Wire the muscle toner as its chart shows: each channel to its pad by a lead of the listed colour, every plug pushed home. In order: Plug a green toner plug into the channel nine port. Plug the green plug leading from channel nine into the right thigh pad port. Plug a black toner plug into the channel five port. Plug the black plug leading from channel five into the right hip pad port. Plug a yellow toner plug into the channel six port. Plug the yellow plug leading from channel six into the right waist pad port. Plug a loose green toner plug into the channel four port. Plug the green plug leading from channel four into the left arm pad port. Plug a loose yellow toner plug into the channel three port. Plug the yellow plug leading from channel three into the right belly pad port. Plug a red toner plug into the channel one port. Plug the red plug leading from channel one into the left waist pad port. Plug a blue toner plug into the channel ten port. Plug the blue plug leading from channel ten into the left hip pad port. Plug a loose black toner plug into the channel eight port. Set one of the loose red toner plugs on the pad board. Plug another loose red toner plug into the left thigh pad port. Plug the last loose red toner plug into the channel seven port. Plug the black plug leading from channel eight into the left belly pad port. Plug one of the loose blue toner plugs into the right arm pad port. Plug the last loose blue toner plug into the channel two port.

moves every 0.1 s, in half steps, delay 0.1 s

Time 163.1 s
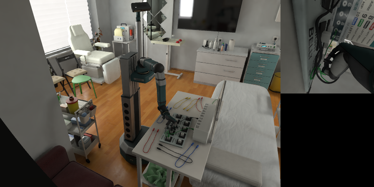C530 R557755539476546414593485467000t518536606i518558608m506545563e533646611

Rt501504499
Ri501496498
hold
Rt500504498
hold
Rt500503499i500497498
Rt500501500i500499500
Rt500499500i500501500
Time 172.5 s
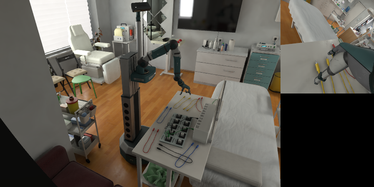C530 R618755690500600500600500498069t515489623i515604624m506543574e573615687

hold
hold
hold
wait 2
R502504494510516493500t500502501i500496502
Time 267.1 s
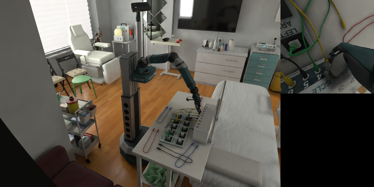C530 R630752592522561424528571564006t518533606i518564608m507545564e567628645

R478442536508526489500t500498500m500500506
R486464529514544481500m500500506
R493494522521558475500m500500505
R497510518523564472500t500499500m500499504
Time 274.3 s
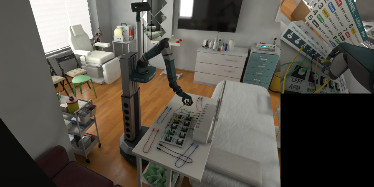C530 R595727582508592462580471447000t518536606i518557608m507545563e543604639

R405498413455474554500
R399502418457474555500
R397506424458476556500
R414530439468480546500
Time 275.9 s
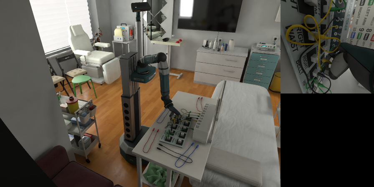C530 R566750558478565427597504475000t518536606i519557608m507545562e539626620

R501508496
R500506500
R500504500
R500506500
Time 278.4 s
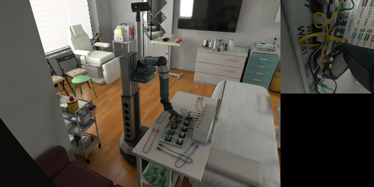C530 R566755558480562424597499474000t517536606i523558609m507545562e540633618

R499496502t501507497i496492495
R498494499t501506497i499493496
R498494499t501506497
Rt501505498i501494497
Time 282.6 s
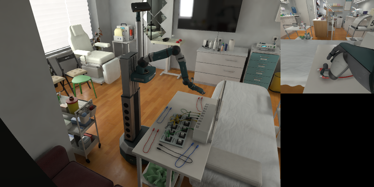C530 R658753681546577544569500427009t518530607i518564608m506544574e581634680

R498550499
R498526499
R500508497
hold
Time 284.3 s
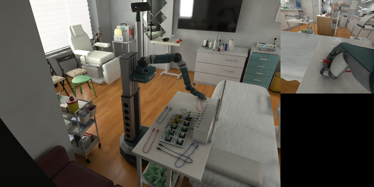C530 R664767683539582543574500432004t519533606i518560607m506543573e584647681

Rt499498500i501496500
Ri500500501
Rt499501499i500499499m500500499
Rt499504498i500498498m500500497
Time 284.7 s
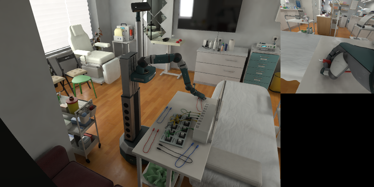C530 R664767683539582543574500432004t519532606i519558607m506544573e584647681

Rt500505498i501496498m500500497
R500502500m500500497
R503488500t499504499i500495499m500500497
R511476496t499505499m500500497
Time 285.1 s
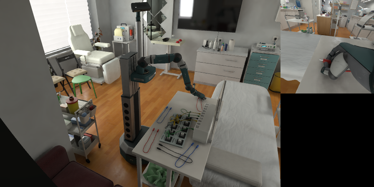C530 R664767683539582543574500432001t518534606i519557607m506544569e584646681

R523482489t499503499i500497499m500500497
R532500484500502500500t500502499i500499500m500500497
R524518488m500501498
R509524494t500501499m500501500
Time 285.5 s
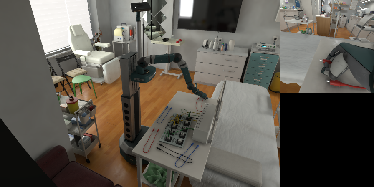C530 R670767681539582542573501432002t518534606i518558608m506544565e584648680

R501514498t500501500i500499499m500500501
R497508500501500498500t500499500i500501500
R498508499506506495500
R497508500513510490500
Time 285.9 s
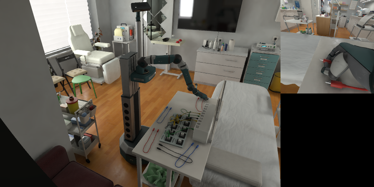C530 R670768681542580543572500430002t518533605i519558607m506544566e585650680

R497508500516514485500
R499508502517514483500t499497501i499502501
R499508502511508488500i499503501
Rt499500501i499501501m500500508
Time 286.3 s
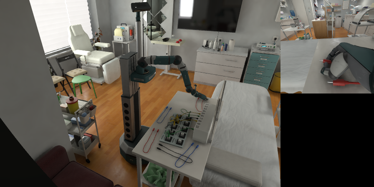C530 R670767681554571546566500425004t518532606i518559607m506544566e585653680

Rt499504500i500498500m500499507
Rt500505499i501497499m500500501
Rt500505498i501496498m500500497
R499504502
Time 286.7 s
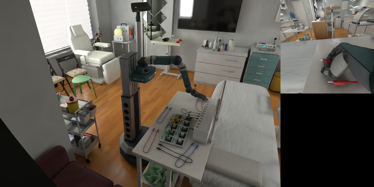C530 R670767681554570546566500425001t519534606i519558607m506544568e585653680

R499490502t499504498i500496499m500500497
R499472502m500500497
R500460500
R499460502t500502499i500498499m500501498
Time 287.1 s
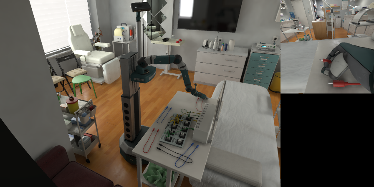C530 R670763681554570546566500424001t518534606i518558607m506543565e584648680

R500476500t500502500m500501500
R502492501m500501501
Rm500500502
hold
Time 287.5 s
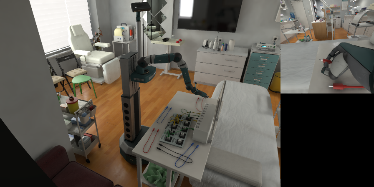C530 R670760681554570547566500424002t518534606i518558607m506544565e584645680

R500494500t501503498m500500502
R500472500t501505497i501496498m500500499
R498446499i501495498
R498414496502502501500t500506498m500501498
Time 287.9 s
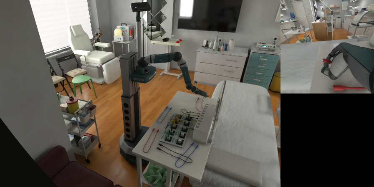C530 R670754681554570546565500424001t518535606i519558607m506544565e583640680

R497396488505504504500m500501498
R485402457514518511500i501494498
R473422423526532519500t501507497i501493497
R462456397535544523500t501509496i501492496
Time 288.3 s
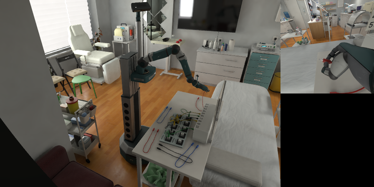C530 R667734672555569547555513417001t518535606i519557608m506545563e576621677

R454484387538552526500t502510495i502491495
R448498385540554527500t501511494i502490494
R444500387538556526500t501512494i502489494
R440500389537558525500
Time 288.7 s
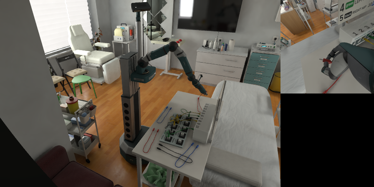C530 R657732649560566544515544412000t518536606i519557607m506545563e569614667

R436500391534558525500i502489494
R433502396532558524500
R429502401531560523500
R427512407531560523500
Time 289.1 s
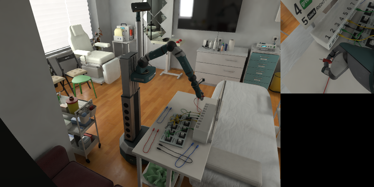C530 R643732628566567533471563428000t518536606i519557607m506545563e564611658

R432526417526556522500
R459556445517536515500
R486582472
R503586485502504501500
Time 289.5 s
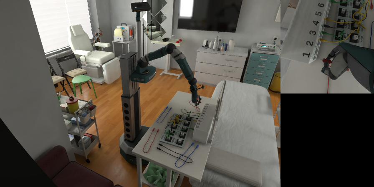C530 R634743616567571524447567448000t518536606i519557607m506545563e565619650

R514572488t502510495i502490494m500500499
R517552487t502511494i502489494
R517536487
R510518493t501510495i502491495
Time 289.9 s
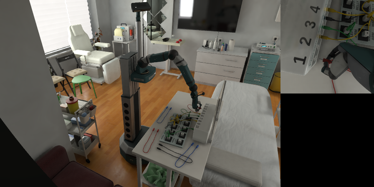C530 R638755613567571523447567448000t519536606i519557607m506545562e569630648

Rt500506497i501494497
Rt500504498i501495498
hold
hold
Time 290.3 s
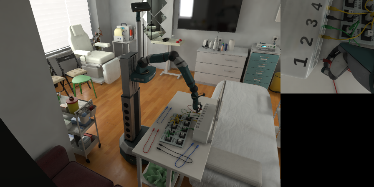C530 R638755613567571523447567448001t518535606i519557607m506545562e569631647

R506500499
R508500499
R508500499500498500500
R507500498
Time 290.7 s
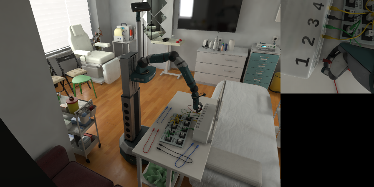C530 R640755613567571523447567448001t518535606i519557608m506545562e570632648

R505500496
R504500498
R504500498
R507500498
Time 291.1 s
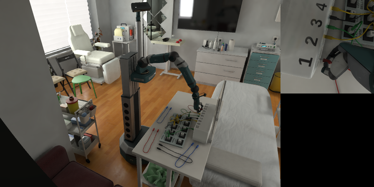C530 R641755612567571523447567448001t518535606i519557608m506545562e570632647

R506500495498498499500
R505500494498494499500t501506498i501494497
R504500495t501507497i501493496
R505500496500498500500t502508496i502492495
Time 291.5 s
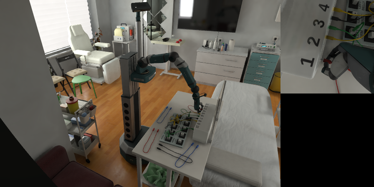C530 R641755612566571524449567446001t517535606i519557607m506545562e570633647

R504500498t503510496i502491495
Ri502490494
Rt503511495i502489494
R504500498t503514493i502487492
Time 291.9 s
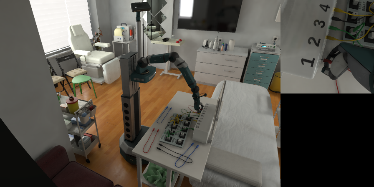C530 R641756612566571525449567446000t518536605i521557607m506545562e570633647

R511498496t503517491i501484489
R516498492i499483488
R520496490t504517490
R523496489t505517491i503484491
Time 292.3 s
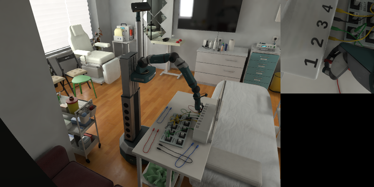C530 R643755611566571525449566446000t516537604i519556606m506545562e570635647

R520496490
Rt505517491
hold
hold
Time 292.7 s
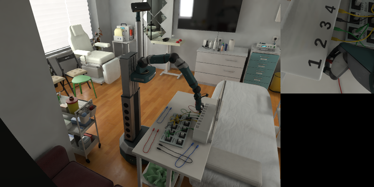C530 R644755610566571525449567446000t515538604i519557607m506545562e571636647

R504498498t505515492i504484490
R499500502500500500500t505511495i503487493
R496500502t504508497i502490495
R495500504t503507498i502492496
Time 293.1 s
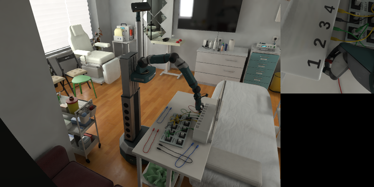C530 R644755610566571524449567446000t516537605i518557608m506545562e571635647

R495500504t502505498i501494496
R495500504t502503498i501496497
R495500504
hold
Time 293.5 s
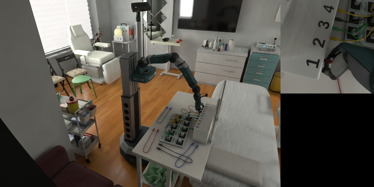C530 R643755611566571525449567446001t518535605i519558608m506545562e570634647

Rt500504499
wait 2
R497500500t500502499i500498499
R500500500t500500499i500499500
R497498500t500498500i500502500
R493494500500502500500t500495502i500504500
R477478498500504500500t500495500i500504499
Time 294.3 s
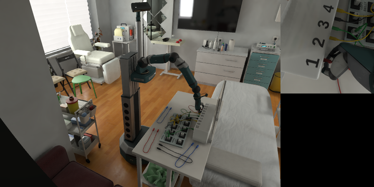C530 R643755611566571524448567446004t517533606i519560608m506545562e570634647

R464456495500504500500t500498499
R461424499500504500500t500499499i499502500m500499503
R470402507500498500500m500498507
R493412532494478498500t500500501i499501500m500499508
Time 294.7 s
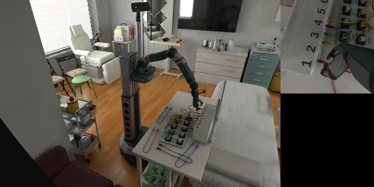C530 R635740611567571523448567447008t517530605i518563608m506544566e564619649

R518438560485456497500t500500501m500499507
R531468580481438496500m500500505
R532490591476432495500
R529498596475430494500
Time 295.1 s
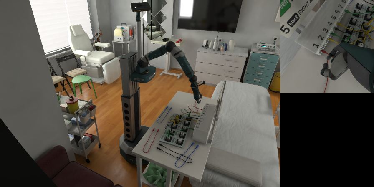C530 R640732627556573539477559422008t517530606i518564608m506543573e563611657

R525500598473430493500m500500501
R522498598472430494500
R520498601470430493500
R515500601469432492500
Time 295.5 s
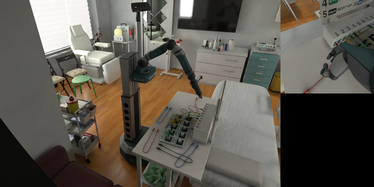C530 R644732647537580547524541412008t517530606i518564608m506543574e565609666

R512500601469432492500
R510498602467434491500
R505500601467434491500
R501510600466434489500
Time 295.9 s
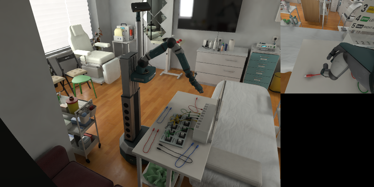C530 R645732668520590540567517428008t517530606i518564608m506543574e566607675

R500526594466438489500
R498564573474454491500
R498596546485474494500
R499606522494488498500
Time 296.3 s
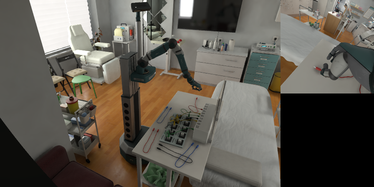C530 R644745682514595527588501453008t517530606i518564608m506543574e573616681

R500594507
R499572502
R498548499501502498500
R498526499
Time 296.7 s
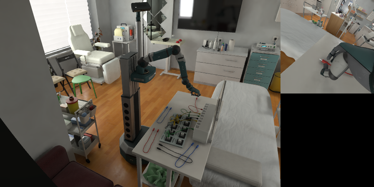C530 R644761683513595527589500455008t517530606i518564608m506543574e580629682

hold
R500500500
hold
hold
R516510492504506498500
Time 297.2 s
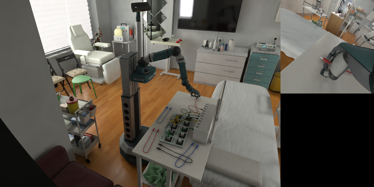C530 R644762683514595527589500454008t517530606i518564608m506543574e580630681

R529522484508512496500
R524530488
R509530494501504498500t500504500i500496500
R501520498t500502499i500498499
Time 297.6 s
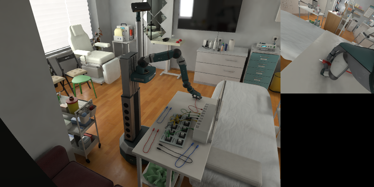C530 R649768681517594530586500449007t518531606i518563608m506543574e582637680

Rt500503500i500497500
R501506498500500500500t500501500i500499500
Rt500502499i500497499m500500498
Rt500504499i501496499m500500497
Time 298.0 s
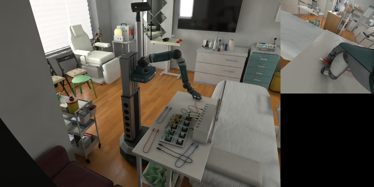C530 R649768681518594530586500449003t518533605i518560607m507543573e582637680

R497506500503502500500t500504499i501496499m500500497
R497504500509512494500t500504499m500500497
R497506500519522487500i500497499m500500497
R497506500528532479500t500504499i500496499m500500497
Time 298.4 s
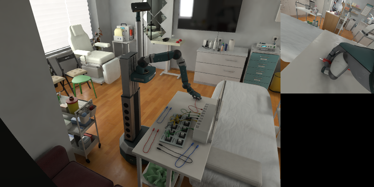C530 R649768681525591534582500442000t518536604i519558606m507543569e583639680

R497506500533534472500t500503500m500500497
R496508502534532471500i500497500m500500497
R496508502530526473500t500502500i500498500
R497508500519514481500t500501500i500499500m500500501
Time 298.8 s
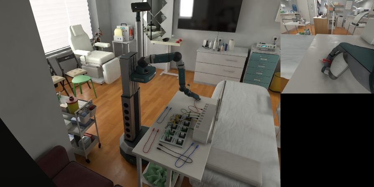C530 R650767681551573545566500425000t518536605i518558607m507543566e584645679

R497506500t500499500i500501500m500500502
Rt500498500i500502500
R499506502502500501500
Rt500499500
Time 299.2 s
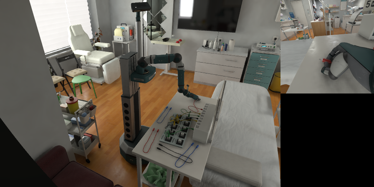C530 R650767681554571546565500424002t518534605i519560606m507543567e584647679

Rt499500501i499501501m500500507
Rt500502500i500499500m500500506
Rt500504499i500497499m500501502
Rt500505498i501496499m500500498
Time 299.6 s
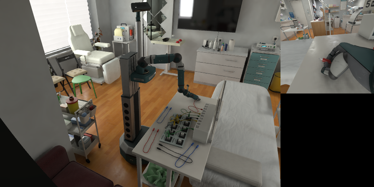C530 R650767681554571546565500424001t518535605i518559606m507543570e584646679

Rm500500497
Rm500500497
R499502502t500504499i500497499m500500497
R499488502i500496499m500500497
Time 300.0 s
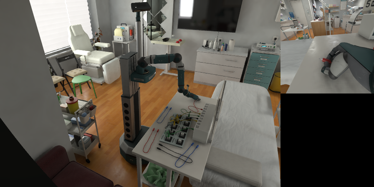C530 R650767681554571546565500424000t518536605i519559606m507543567e584646679

R499472502t500505499m500500497
R502460501t500504499m500501498
R500460500t500502499i500498499
R500476500m500501501
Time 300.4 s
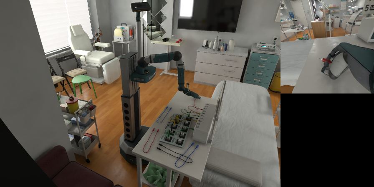C530 R650760681554571546565500424001t518536606i518559607m507544564e583640680

R499492502i500499499m500500502
Rt500502499
Rm500500502
R500496500i500497499
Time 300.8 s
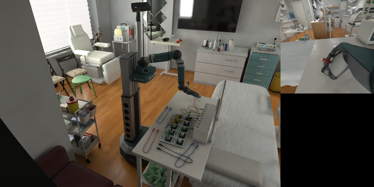C530 R650759681554571546565500424001t518536606i518560607m507544566e582638680

R501472498t500505498i501495498m500501500
R501440498m500500498
R499406494497500500500m500500497
R499388482493498500500
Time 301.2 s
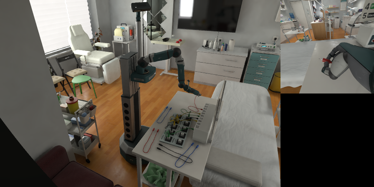C530 R650748681554571546565500424001t518536606i518559607m507544564e579628680

R497400443476496499500t501505498i501495498
R492430402460492500500t501507497i501494497m500501499
R487462376448490504500t501508496i501492496
R481486364442488504500t501509496i501491496
